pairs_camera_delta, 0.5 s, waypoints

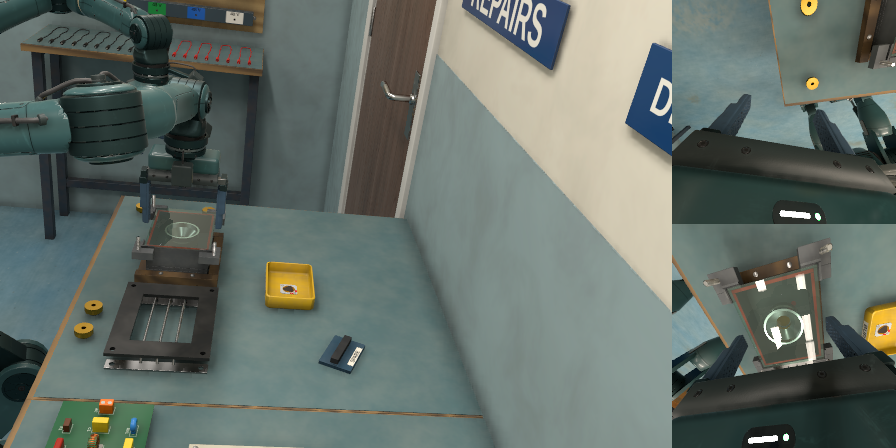R -260 -11 1136, -14 88 45, 99 9 13, 110. L -364 -165 1312, -13 89 44, -28 40 -87, 88. Base. Camera 623, 13 -88 -45

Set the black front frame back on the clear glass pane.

R: position x=-6 y=-2 z=-70 rotation rx=+0.1 ry=-0.2 rz=+0.3 grip=-5 | L: position x=+0 y=+0 z=+0 | base forward=+0 left=+0 turn_left=+0.0
